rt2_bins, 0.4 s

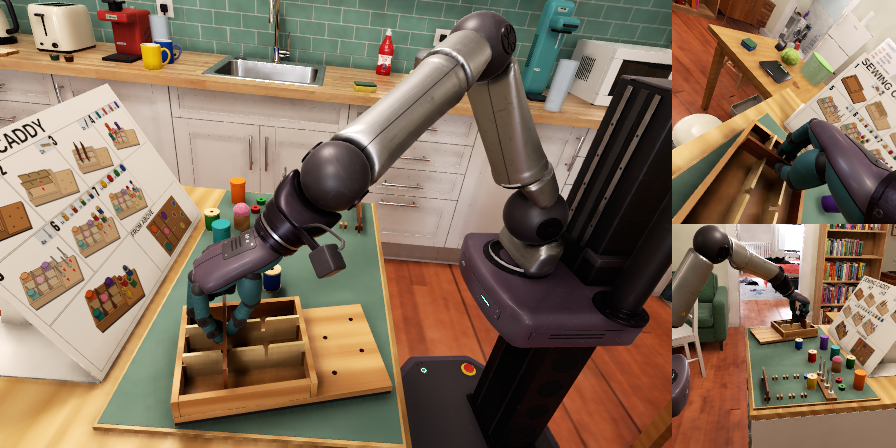R 620 266 931, 7 0 -100, 98 16 7, 0, tips 14 39 123, 23 53 125, 5 52 125, -10 43 56, -22 42 50. Base. Camera 551 626 1310, -13 -84 -52, -99 10 10

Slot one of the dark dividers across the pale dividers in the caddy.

0 128 127 120 129 129 128 254 128 128 128 128 128 128 128 128 128 128 128 128 128 128 128 128 128 128
